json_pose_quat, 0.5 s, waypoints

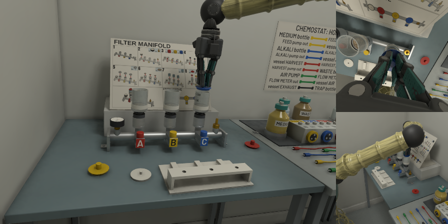R 715 -353 252, 1 0 -100, -48 -88 0, 11. Camera 227 265 362, 70 -65 -29, -66 -75 8
{"arm": {"position": [0.715, -0.353, 0.252], "rotation": [0.001, -0.969, 0.248, -0.002], "gripper": 0.011}}

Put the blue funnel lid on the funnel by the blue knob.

{"arm": {"position": [0.715, -0.352, 0.240], "rotation": [0.004, -0.968, 0.252, -0.005], "gripper": 0.008}}
